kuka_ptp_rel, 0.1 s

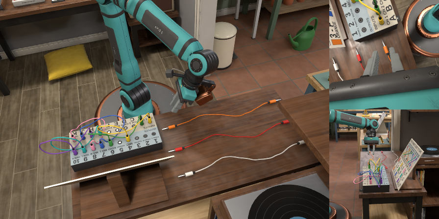R joints -46 -11 116 -23 91 -52, 415 237 928, 9 -46 -88, -98 -19 0, 26. Camera 1148 280 1726, -67 -7 -74, -5 100 -6

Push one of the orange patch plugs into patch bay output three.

PTP_REL {A1 -1.12, A2 0.61, A3 1.02, A4 -1.59, A5 -0.66, A6 0.10}
